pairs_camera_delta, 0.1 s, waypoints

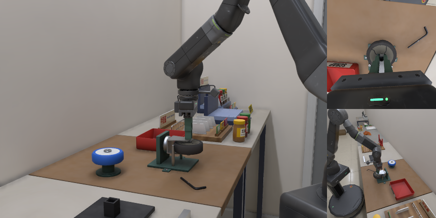R 83 87 1093, 1 99 16, -22 16 -96, 12. Base. Camera 375, -1 -99 -17

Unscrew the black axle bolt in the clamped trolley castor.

position x=-1 y=+0 z=+1 rotation rx=-0.3 ry=-29.2 rz=-4.4 grip=-12 | base forward=+0 left=+0 turn_left=+0.0
